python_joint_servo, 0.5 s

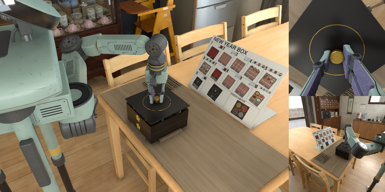R joints -87 102 71 126 69 98 80, 562 132 863, 0 0 -100, -84 54 0, 26. Torso joints 544. Base. Camera 241 -669 1523, 25 76 -60, 94 -34 -3
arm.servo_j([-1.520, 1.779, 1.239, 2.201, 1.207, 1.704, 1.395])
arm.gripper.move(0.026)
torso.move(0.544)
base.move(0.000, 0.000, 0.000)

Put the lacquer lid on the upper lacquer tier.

arm.servo_j([-1.524, 1.772, 1.249, 2.210, 1.217, 1.698, 1.394])
arm.gripper.move(0.000)
